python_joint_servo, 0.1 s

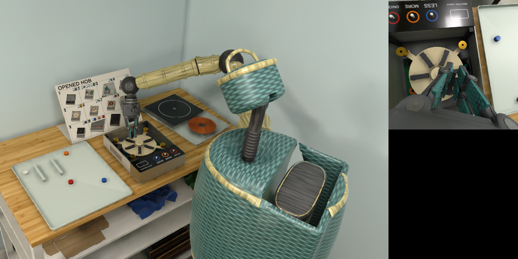R joints 114 51 52 96 -55 -74 -104, 724 -295 127, -24 24 -94, 70 71 0, 13. Torso joints 684. Base. Camera -215 926 1233, 37 -74 -57, -86 -50 10
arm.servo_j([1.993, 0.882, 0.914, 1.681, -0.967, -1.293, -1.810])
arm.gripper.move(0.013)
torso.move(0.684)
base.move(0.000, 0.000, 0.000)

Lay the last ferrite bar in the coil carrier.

arm.servo_j([1.998, 0.936, 0.890, 1.652, -0.979, -1.298, -1.798])
arm.gripper.move(0.009)
torso.move(0.682)
